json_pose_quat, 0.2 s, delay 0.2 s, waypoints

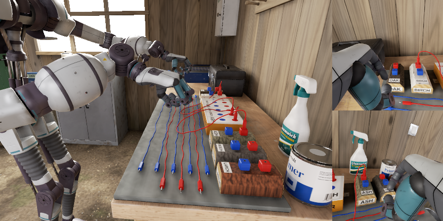R 736 -249 169, 47 12 -88, 76 -56 33, 3, tips 24 41 133, 27 75 136, 8 54 93. L 748 404 170, 38 -32 -87, -89 -38 -25, 3, tips 25 -41 133, 27 -76 135, 9 -54 93. Base. Camera 741 -882 377, -9 94 -33, 100 9 0
{"right": {"position": [0.736, -0.249, 0.169], "rotation": [0.063, 0.850, 0.464, 0.242], "gripper": 0.003, "thumb": [0.024, 0.041, 0.133], "index": [0.027, 0.075, 0.136], "middle": [0.008, 0.054, 0.093]}, "left": {"position": [0.748, 0.404, 0.170], "rotation": [0.022, 0.790, -0.557, 0.255], "gripper": 0.003, "thumb": [0.025, -0.041, 0.133], "index": [0.027, -0.076, 0.135], "middle": [0.009, -0.054, 0.093]}, "base": [0.000, 0.000, 0.000]}

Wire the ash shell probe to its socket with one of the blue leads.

{"right": {"position": [0.686, -0.313, 0.157], "rotation": [0.086, 0.814, 0.559, 0.130]}, "left": {"position": [0.696, 0.427, 0.157], "rotation": [-0.029, 0.772, -0.618, 0.145], "thumb": [0.024, -0.040, 0.133], "index": [0.026, -0.076, 0.135], "middle": [0.008, -0.054, 0.093]}}
